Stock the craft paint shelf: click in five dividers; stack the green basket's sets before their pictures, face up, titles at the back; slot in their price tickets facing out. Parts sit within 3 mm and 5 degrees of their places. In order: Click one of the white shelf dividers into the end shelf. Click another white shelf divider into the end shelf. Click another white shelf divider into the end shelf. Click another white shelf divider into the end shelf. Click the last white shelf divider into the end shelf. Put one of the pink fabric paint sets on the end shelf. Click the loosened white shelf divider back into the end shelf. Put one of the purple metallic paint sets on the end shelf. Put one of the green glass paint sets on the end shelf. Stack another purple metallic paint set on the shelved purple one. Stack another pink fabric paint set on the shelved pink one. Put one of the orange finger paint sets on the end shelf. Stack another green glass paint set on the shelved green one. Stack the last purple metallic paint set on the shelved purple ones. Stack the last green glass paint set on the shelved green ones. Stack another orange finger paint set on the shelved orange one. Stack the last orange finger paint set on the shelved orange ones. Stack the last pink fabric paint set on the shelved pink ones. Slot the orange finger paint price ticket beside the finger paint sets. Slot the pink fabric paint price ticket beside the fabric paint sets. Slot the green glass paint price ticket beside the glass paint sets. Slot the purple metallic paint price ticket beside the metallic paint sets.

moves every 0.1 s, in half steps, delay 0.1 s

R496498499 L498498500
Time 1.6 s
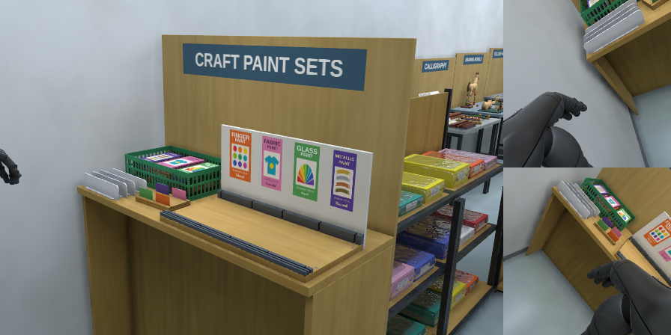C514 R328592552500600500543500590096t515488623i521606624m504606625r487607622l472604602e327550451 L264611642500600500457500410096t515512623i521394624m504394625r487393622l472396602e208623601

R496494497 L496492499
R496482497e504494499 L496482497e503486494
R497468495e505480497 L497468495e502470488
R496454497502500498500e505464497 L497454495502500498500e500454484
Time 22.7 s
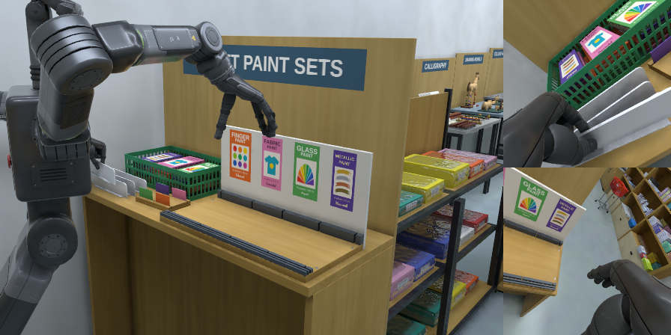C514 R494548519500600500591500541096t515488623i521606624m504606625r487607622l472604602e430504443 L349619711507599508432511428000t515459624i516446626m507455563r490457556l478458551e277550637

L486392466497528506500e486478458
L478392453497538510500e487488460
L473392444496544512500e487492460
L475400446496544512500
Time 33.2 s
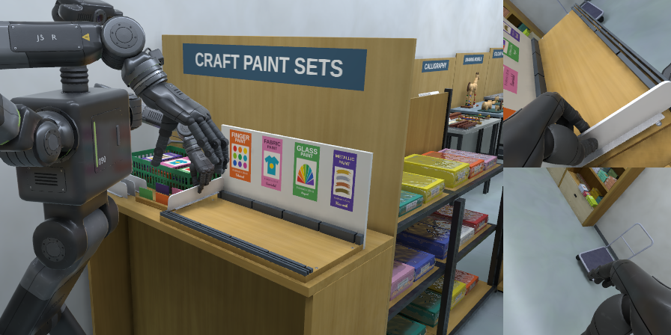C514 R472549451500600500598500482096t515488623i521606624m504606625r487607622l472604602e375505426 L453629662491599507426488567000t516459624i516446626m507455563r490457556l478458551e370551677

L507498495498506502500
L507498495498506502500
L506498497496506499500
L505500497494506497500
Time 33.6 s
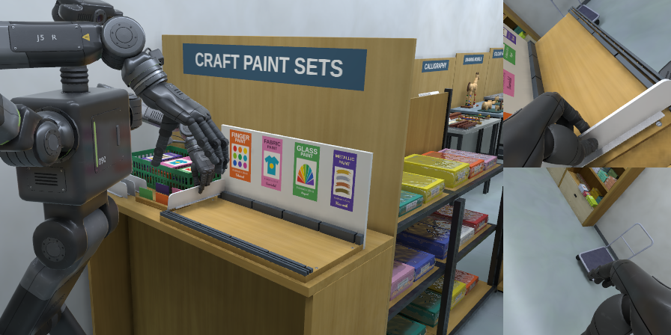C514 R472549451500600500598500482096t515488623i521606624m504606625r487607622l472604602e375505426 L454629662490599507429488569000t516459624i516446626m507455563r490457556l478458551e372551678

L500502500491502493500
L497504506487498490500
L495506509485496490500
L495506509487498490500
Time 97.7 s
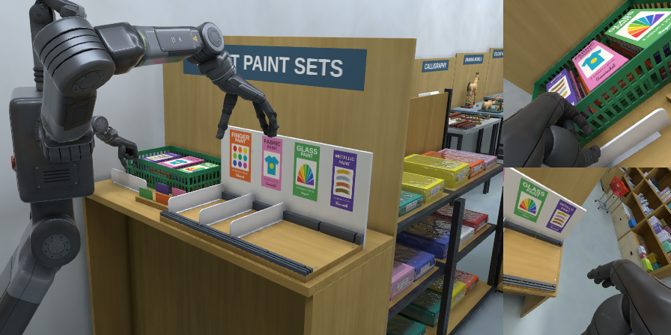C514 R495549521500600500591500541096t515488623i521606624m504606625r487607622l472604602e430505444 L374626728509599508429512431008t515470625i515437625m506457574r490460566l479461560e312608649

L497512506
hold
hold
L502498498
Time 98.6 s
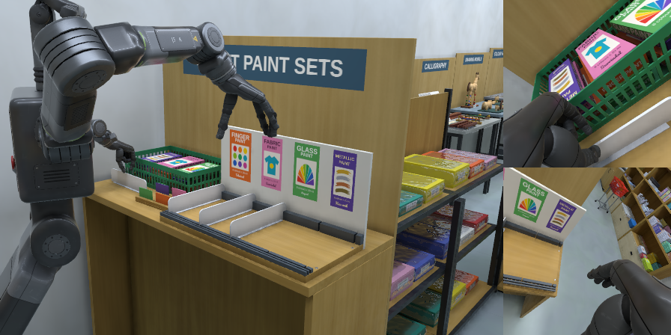C514 R495549520500600500591500541096t515488623i521606624m504606625r487607622l472604602e430505444 L372630730508599508430511429008t515470625i515437625m506457574r490460566l479461560e312608648

L504534499
L504536499
L504530501
L502520500
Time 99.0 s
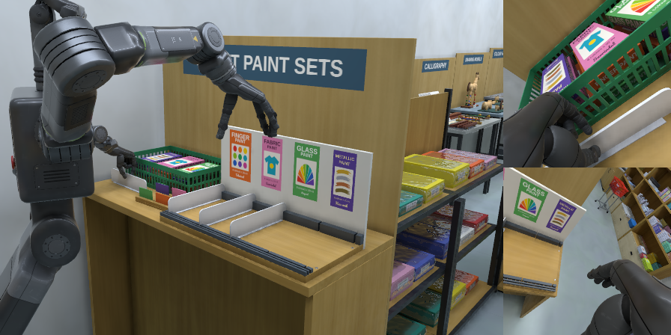C514 R495549520500600500591500541096t515488623i521606624m504606625r487607622l472604602e430505444 L372636730508599508430511429008t515470625i515437625m506457574r490460566l479461560e313610647

L502512500
hold
hold
hold
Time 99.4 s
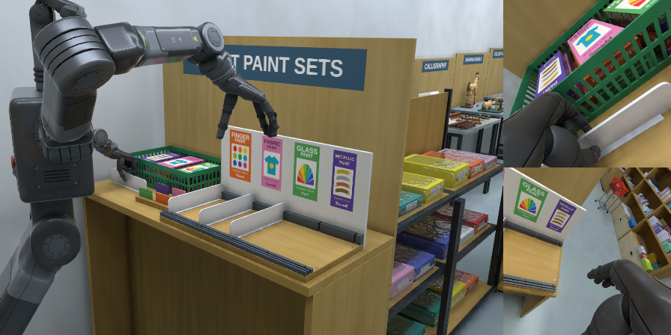C514 R495549520500600500591500541096t515488623i521606624m504606625r487607622l472604602e430505444 L372639730508599508430511429008t515470625i515437625m506457574r490460566l479461560e314611646

hold
hold
L506498499
L508500499
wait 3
Lt500496500i500503500
Lt500494500i501504500
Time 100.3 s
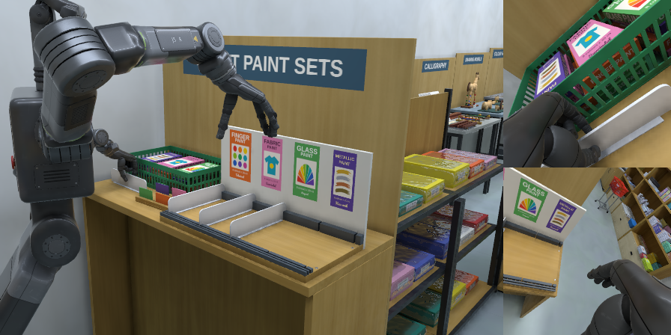C514 R495549520500600500591500541096t515488623i521606624m504606625r487607622l472604602e430505444 L373639730508599508430511429008t515470625i515437625m506457574r490460566l479461560e314611646

L502498500
Lt499495500i500504500
Lt500495500i500504501
Lt500495500
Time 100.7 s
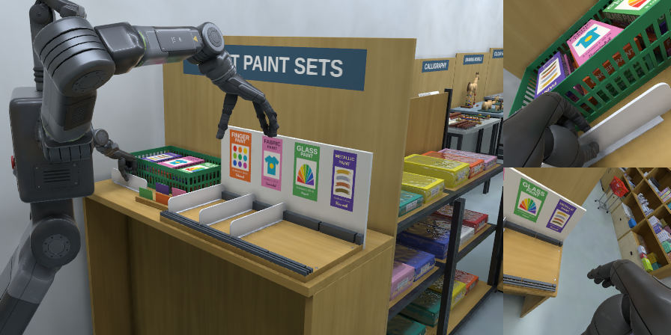C514 R495549520500600500591500541096t515488623i521606624m504606625r487607622l472604602e430505444 L373639730508599508430511429000t515464625i516441625m506457574r490460566l479461560e314611646

Lt500494500i501505500
Lt500497499i501505499
Lt501489495i502513495m500500499r500500498l500499498
Lt502481491i503520491m501500497r500500497l500500497
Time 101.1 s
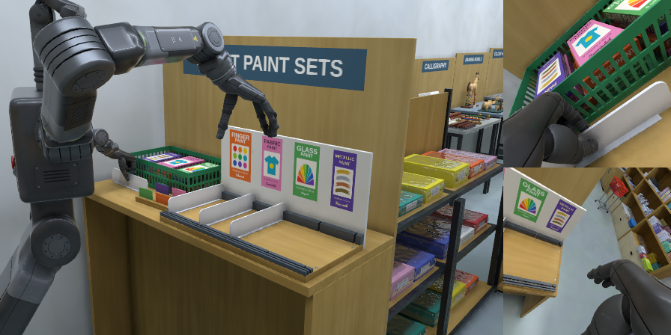C514 R495549520500600500591500541096t515488623i521606624m504606625r487607622l472604602e430505444 L373639730508599508430511429000t515460625i516444626m506457574r490460566l479461560e314611646

Lt503477489i504522489l501500497
Lt503478490m500500497r500500497l501500497
Lm500500497r500500497
Lt505479491m500500497l500500498
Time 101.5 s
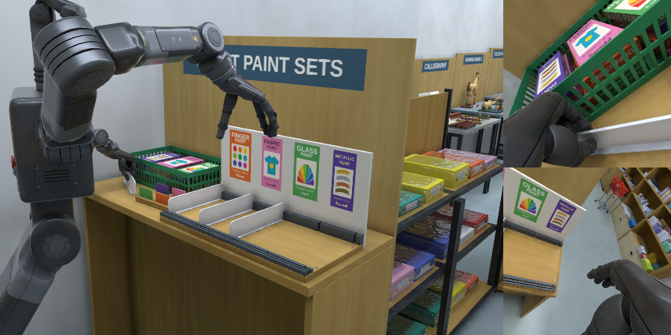C514 R495549521500600500591500541096t515488623i521606624m504606625r487607622l472604602e430505444 L373639730508599508430511429000t513459623i518447625m507457571r490460563l479461556e314611646

Lt506479491m500500497r500500497l500500498
L502494500
L502490500t507478491m500500497r500499497l500499498
L502482500
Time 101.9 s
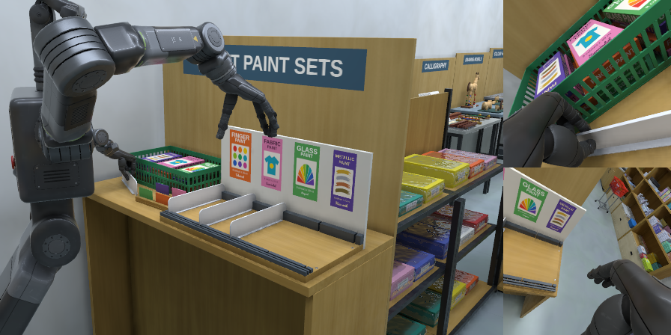C514 R495549521500600500591500541096t515488623i521606624m504606625r487607622l472604602e430505444 L373639730508599508430511429000t513459624i517447625m506457567r490460560l479461554e314611646

L502478498
L502470498m500499498r500499498l500499498
L502472500
L502480500
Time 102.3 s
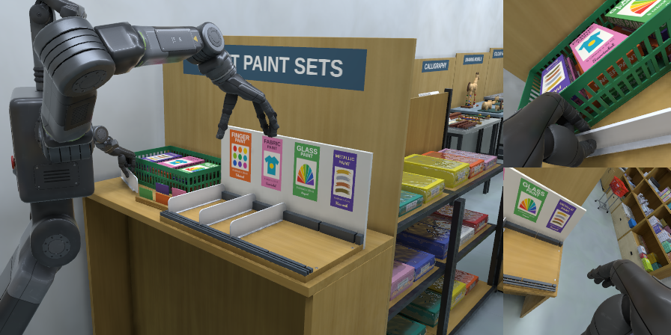C514 R495549521500600500591500541096t515488623i521606624m504606625r487607622l472604602e430505444 L373635730508599508430511429000t513459624i517447625m506456565r490459558l479460552e313610647

Lt507478491i504520491m500499499r499499499l500499500
hold
hold
L502490500
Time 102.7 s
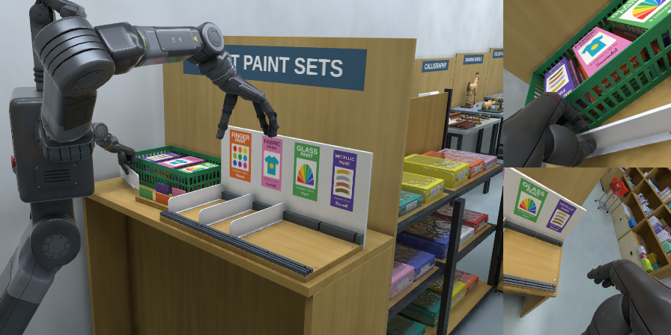C514 R495549521500600500591500541096t515488623i521606624m504606625r487607622l472604602e430505444 L373632730508599508430511429000t514459624i516446625m506455563r490458556l478458551e313609648

L502478500
L504456501
L504438501
L504420501
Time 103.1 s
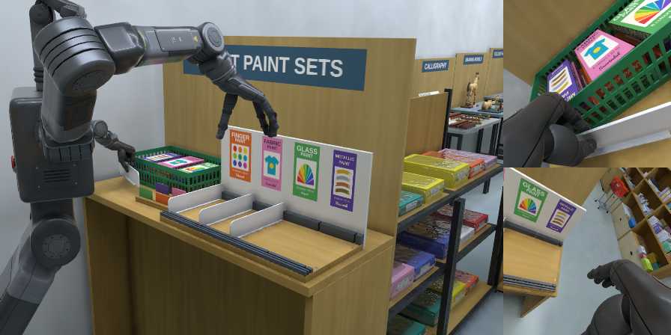C514 R495549521500600500591500541096t515488623i521606624m504606625r487607622l472604602e430505444 L373628730508599508431511429000t514459624i516446625m506455563r490458556l478458551e313608649

L505412497
L514416484500500502500t508478490r500499500
L528430470502502502500
L552448446501504504500
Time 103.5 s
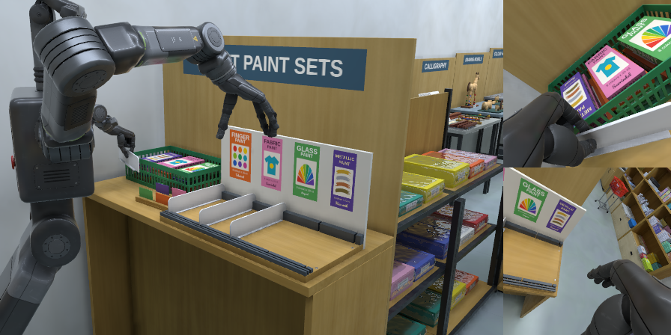C514 R495549521500600500591500541096t515488623i521606624m504606625r487607622l472604602e430505444 L374613729508599508430511429000t514459624i516446625m506455563r490458556l478458551e312603655

L571468427501508504500
L587482409503508506500
L594490400503510506500
L599494396503510506500
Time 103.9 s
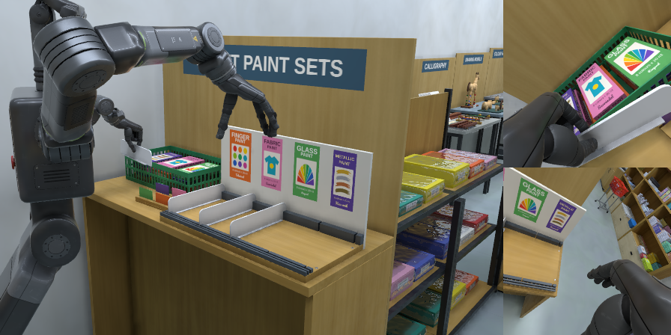C514 R495549521500600500591500541096t515488623i521606624m504606625r487607622l472604602e430505444 L386605716505599509427510432000t515459624i516446625m506455563r490457556l478458551e313601657

L597496396501510506500
L597496398501510506500
L597496398503510506500
L592494402503510505500e573466560
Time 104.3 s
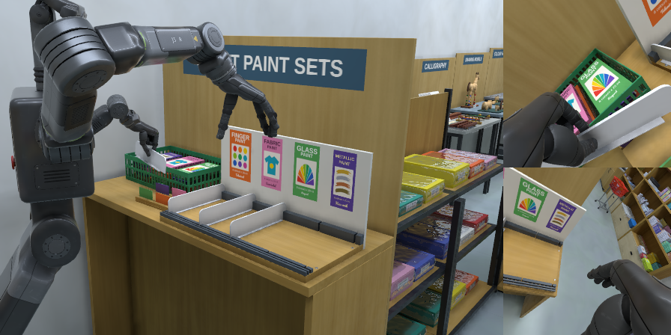C514 R495549520500600500591500541096t515488623i521606624m504606625r487607622l472604602e430505444 L405604695501599511422508437000t515459624i516446625m506455563r490457556l478458551e319598665

L590494403501508504500e593476555
L587496407501508506500e616498540
L587496407501508506500e639520517
L583496410501510506500
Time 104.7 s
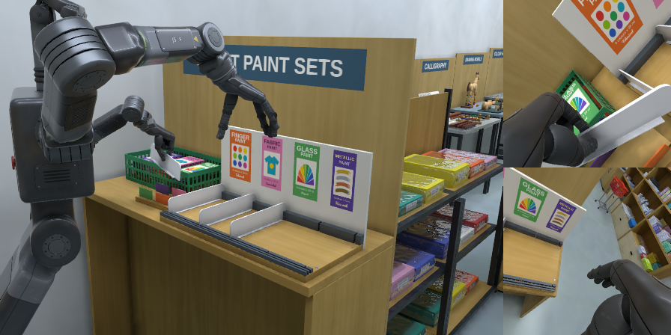C514 R495549521500600500591500541096t515488623i521606624m504606625r487607622l472604602e430505444 L423604676497599514419506442000t515459624i516446625m506455563r490457556l478458551e337593676

L578494416501508504500
L562496432501506504500e602504492
L541496453502506502500e564482505
L519498478e527480510
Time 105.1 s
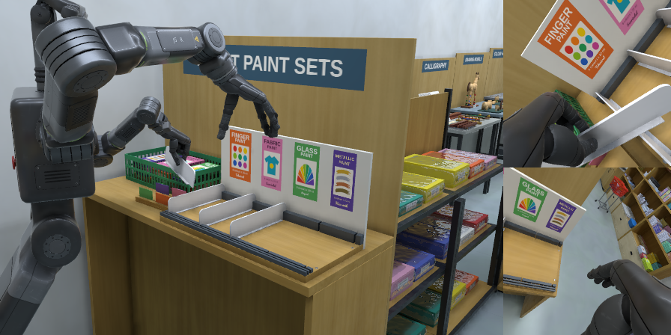C514 R496549520500600500591500541096t515488623i521606624m504606625r487607622l472604602e430505444 L438603659494599515416504446000t516459624i516446625m506455563r490457556l478458551e363598674

Le507490505
hold
hold
hold
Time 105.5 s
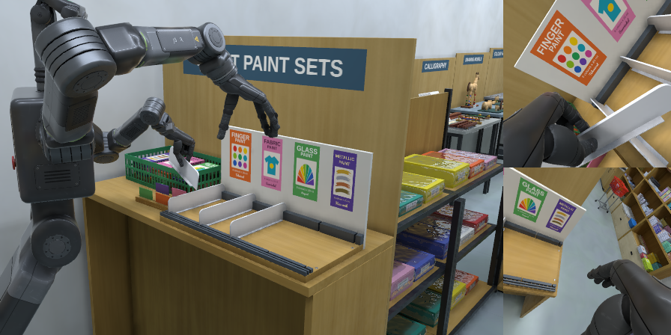C514 R495549520500600500591500541096t515488623i521606624m504606625r487607622l472604602e430505444 L440603657494599516415503448000t516459624i516446625m506455563r490457556l478458551e366595676

hold
hold
hold
L498498502
hold
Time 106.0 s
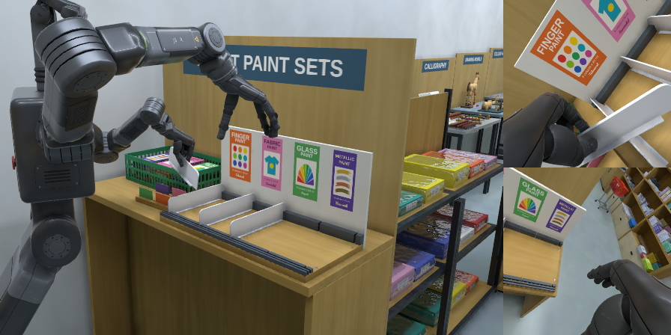C514 R495549520500600500591500541096t515488623i521606624m504606625r487607622l472604602e430505444 L440603657494599516415503448000t516459624i516446625m506455563r490457556l478458551e366595676

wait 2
B500500499
B500501491
B501504478
B502506464
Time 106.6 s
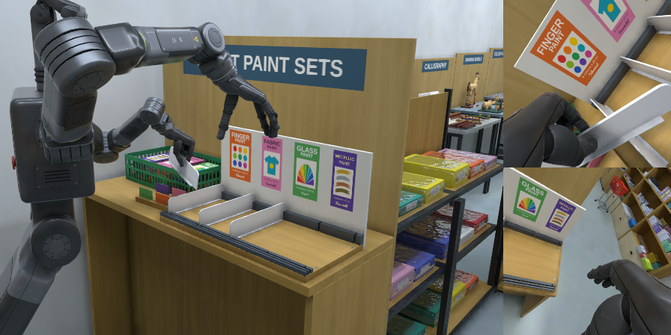C514 R495549519500600500592500540096t515488623i521606624m504606625r487607622l472604602e429505444 L441603656494599516414503448000t516459624i516446625m506455563r490457556l478458551e367595676

B503508452
B504510441
L500500502 B504511433
B504511429
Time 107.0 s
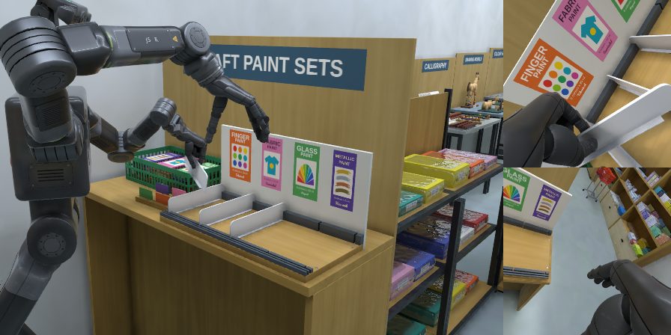C514 R489549506500600500596500527096t515488623i521606624m504606625r487607622l472604602e413505441 L454603649497599517408504461000t516459624i516446625m506455563r490457556l478458551e383595679

B504512426
B504512427
B504511431
B504510438
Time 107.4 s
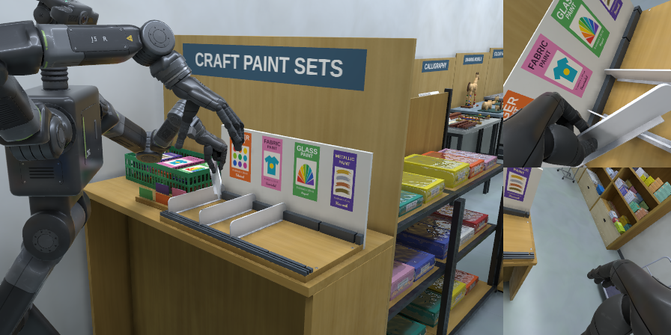C514 R475549488500600500600500505096t515488623i521606624m504606625r487607622l472604602e386505441 L472603635500599517402503482000t516459624i516446625m506455563r490457556l478458551e410595680

B503509448
B502507459
B502504472
B501502486
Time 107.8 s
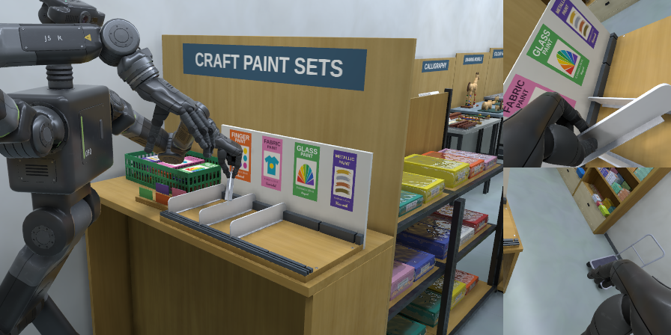C514 R463549477500600500599500489096t515488623i521606624m504606625r487607622l472604602e368505445 L484603623503599517400503498000t516459624i516446625m506455563r490457556l478458551e429595677

hold
hold
hold
hold
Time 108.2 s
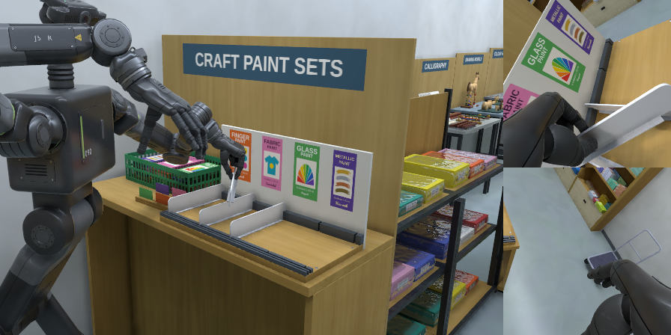C514 R461549475500600500599500487096t515488623i521606624m504606625r487607622l472604602e365505445 L485603620503599517400503500000t516459624i516446625m506455563r490457556l478458551e432595676

L509502495500502500500
L520508485500504502500t505479491i504521490
L541514469500510502500
L561522454498514502500
